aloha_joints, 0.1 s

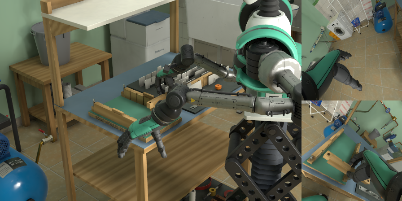R joints 4 11 -28 128 -22 -104 49, 392 -146 951, -1 -2 -100, 87 -49 1, 15, tips 15 31 124, 24 61 125, 6 61 126, -11 42 56, -22 42 51. L joints 88 119 -90 129 82 -50 13, 336 449 1069, 0 0 -100, -100 0 0, 96, tips 15 12 123, 21 -106 124, 4 -106 125, -13 -107 122, -28 -104 102. Torso joints 352. Base. Camera 46 1548 1833, 21 -86 -47, -98 -22 -3
[1.539, 2.080, -1.564, 2.250, 1.431, -0.875, 0.223, 1.00, 0.015, 0.012, 0.123, 0.021, -0.106, 0.124, 0.004, -0.106, 0.125, -0.013, -0.107, 0.122, -0.028, -0.104, 0.102, 0.062, 0.190, -0.481, 2.237, -0.389, -1.814, 0.861, 0.16, 0.015, 0.031, 0.124, 0.024, 0.061, 0.125, 0.006, 0.061, 0.126, -0.011, 0.042, 0.056, -0.022, 0.042, 0.051, 0.352, 0.000, 0.000, 0.000]

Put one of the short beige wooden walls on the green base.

[1.540, 2.082, -1.563, 2.252, 1.432, -0.875, 0.222, 1.00, 0.015, 0.012, 0.123, 0.021, -0.106, 0.124, 0.004, -0.106, 0.125, -0.013, -0.107, 0.122, -0.028, -0.104, 0.102, 0.092, 0.124, -0.568, 2.149, -0.452, -1.802, 0.915, 0.01, 0.016, 0.047, 0.119, 0.022, 0.053, 0.122, 0.006, 0.052, 0.122, -0.011, 0.043, 0.056, -0.021, 0.041, 0.052, 0.352, 0.000, 0.000, 0.000]
